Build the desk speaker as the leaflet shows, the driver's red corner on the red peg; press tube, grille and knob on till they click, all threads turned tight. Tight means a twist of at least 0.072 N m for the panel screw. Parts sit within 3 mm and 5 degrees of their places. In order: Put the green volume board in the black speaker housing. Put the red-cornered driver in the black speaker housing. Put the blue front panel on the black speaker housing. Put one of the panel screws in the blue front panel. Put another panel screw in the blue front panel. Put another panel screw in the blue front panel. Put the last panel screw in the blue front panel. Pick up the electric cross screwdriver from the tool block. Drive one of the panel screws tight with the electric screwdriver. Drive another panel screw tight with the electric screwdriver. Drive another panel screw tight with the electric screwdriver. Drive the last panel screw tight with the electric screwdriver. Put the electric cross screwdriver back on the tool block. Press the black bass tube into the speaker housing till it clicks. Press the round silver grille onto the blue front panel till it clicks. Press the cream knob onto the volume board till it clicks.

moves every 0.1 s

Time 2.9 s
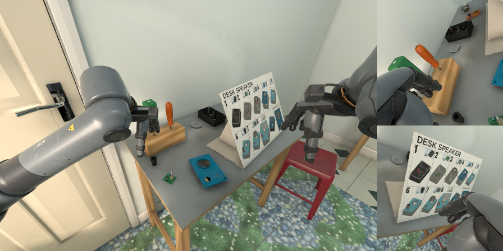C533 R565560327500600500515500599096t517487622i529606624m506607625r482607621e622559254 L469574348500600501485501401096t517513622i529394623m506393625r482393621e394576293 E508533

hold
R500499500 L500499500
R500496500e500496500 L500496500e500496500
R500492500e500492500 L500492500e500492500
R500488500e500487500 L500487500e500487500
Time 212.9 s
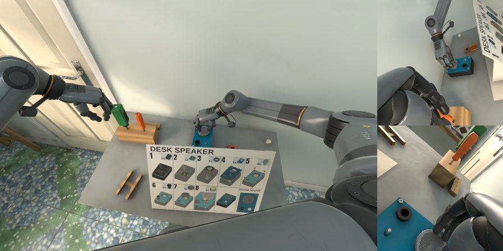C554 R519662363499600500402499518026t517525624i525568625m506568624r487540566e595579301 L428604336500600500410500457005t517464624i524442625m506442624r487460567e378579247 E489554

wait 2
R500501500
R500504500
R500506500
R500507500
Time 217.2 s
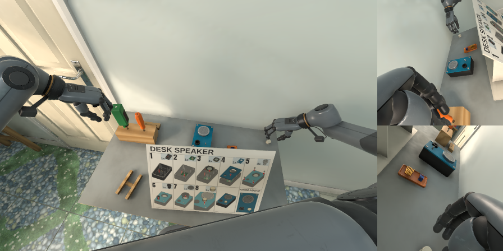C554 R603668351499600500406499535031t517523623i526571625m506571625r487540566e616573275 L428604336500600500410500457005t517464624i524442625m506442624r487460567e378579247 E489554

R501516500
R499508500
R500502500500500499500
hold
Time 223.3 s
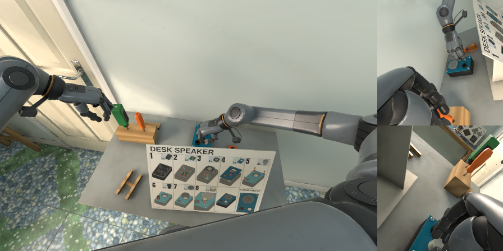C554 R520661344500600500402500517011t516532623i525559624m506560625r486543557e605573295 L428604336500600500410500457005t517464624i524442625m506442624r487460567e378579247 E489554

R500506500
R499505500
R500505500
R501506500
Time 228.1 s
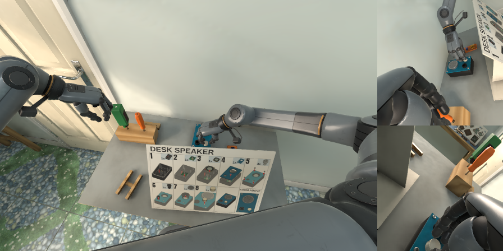C554 R521661344500600499401500517016t517530623i525562624m506562625r486543557e605573294 L428604336500600500410500457005t517464624i524442625m506442624r487460567e378579247 E489554

R499491499r500499505
R500497500r500499505
Rt500499500i500501500r500499505
Rr500499505
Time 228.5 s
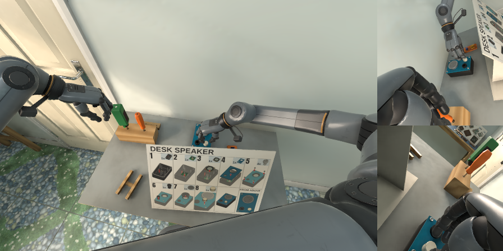C554 R521659344500600499401500517017t517530623i525563624m506564625r487542562e605572294 L428604336500600500410500457005t517464624i524442625m506442624r487460567e378579247 E489554

Rr500499504
hold
R501495500500501500500t500495500i500505500m500505500 Lt500504500i500496500m500496500
R504483501500503500500t500490500i501510500m500510500 Lt500510500i501491500m500490500
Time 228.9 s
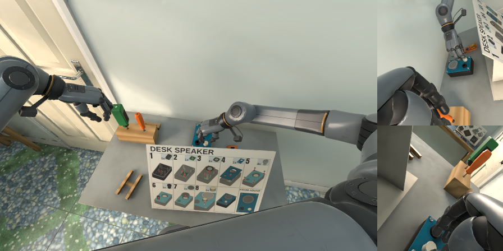C554 R521658344500600499402500518021t516528623i525565624m506566625r487541566e606571294 L428604336500600500410500457006t517465624i525441625m506441624r487460567e378579247 E489554

R511474502501504500500t500485500i501515500m500515500 Lt500515500i501486500m500486500
R524471503501505500500t500486500i501514500m500513500 Lt500514500i501487500m500487500
R535473503500506501500
R542477505499507501500
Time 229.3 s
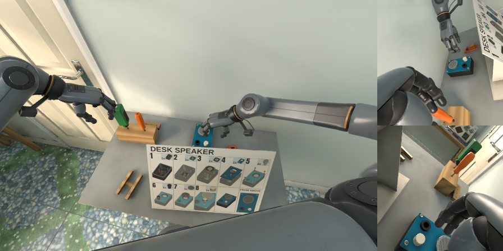C554 R530646345500600500403500525053t516512623i527582625m506581625r487541566e613562289 L428604336500600500410500457037t517480624i526426625m506426624r487460567e378579247 E489554

R544481505499507500500i500501500
R544482505500506500500
R541484505500506500500
R536486505500505500500
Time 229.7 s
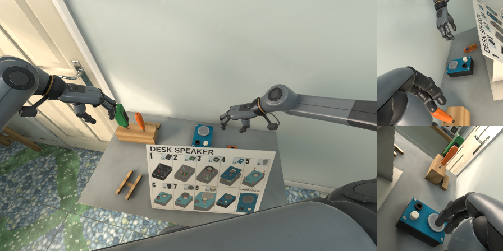C554 R548638347499600500406499534055t516511623i527583625m506582625r487541566e618552279 L428604336500600500410500457040t517481624i526425625m506425624r487460567e378579247 E489554

R530488504500504500500
R524490503500503500500
R517494502500503499500
R509498501
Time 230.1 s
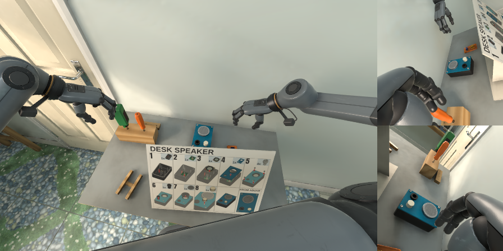C554 R559634349500600500408499539055t516511623i527583625m506582625r487541566e620546275 L428604336500600500410500457040t517482624i526425625m506425624r487460567e378579247 E489554

hold
R500500500
hold
hold
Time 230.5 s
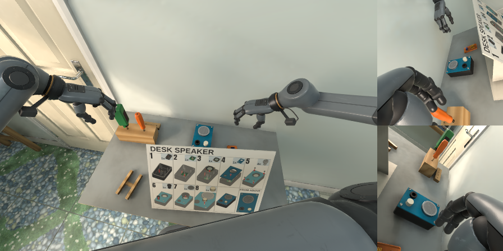C554 R559634349500600500408500540055t516511623i527583625m506582625r487541566e620545275 L428604336500600500410500457040t517482624i526425625m506425624r487460567e378579247 E489554

hold
hold
hold
hold
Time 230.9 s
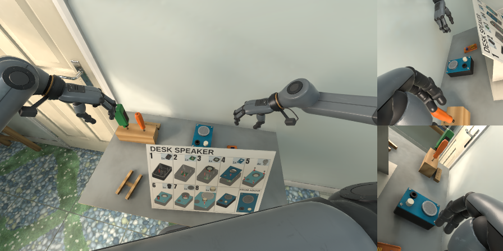C554 R559634349500600500408500540055t516511623i527583625m506582625r487541566e620545275 L428604336500600500410500457040t517482624i526425625m506425624r487460567e378579247 E489554

done
